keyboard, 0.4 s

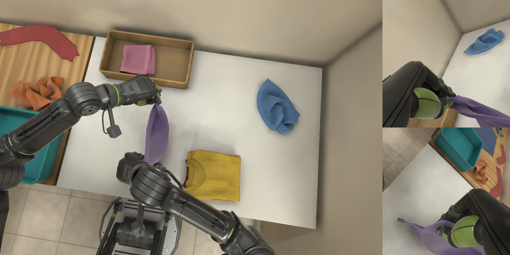R -147 643 -11, 19 98 9, -96 17 20, 0, tips 17 42 125, 22 54 127, 4 49 126, -12 47 122, -27 49 109. L -114 644 211, 25 97 6, -84 24 -49, 0, tips 15 -46 123, 23 -52 126, 3 -49 127, -13 -46 122, -27 -49 109. Base. Camera 897, 0 98 19, 100 0 0

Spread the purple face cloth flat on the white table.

R> a31 f28 w5 l1 L> a32 f27 w5 e2
